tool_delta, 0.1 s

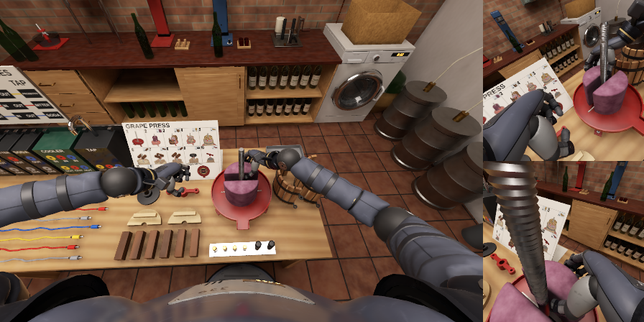R 13 638 401, -48 86 -16, -29 2 96, 55, tips 14 15 124, 21 87 126, 4 83 126, -12 78 122, -28 80 110. L -190 565 291, 30 95 -7, -24 0 -97, 14, tips 17 -26 107, 17 -67 108, 6 -44 74, -10 -40 66, -21 -39 60. Base. Head 0 55. Camera 831, 0 82 57, 100 0 0

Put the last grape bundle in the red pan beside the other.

R500499501500501501485t505535490i500479498m501484497r500500500l500500500 L500501500500500500501t500500500i500500500m499500500r500500500l500500500 B500500500
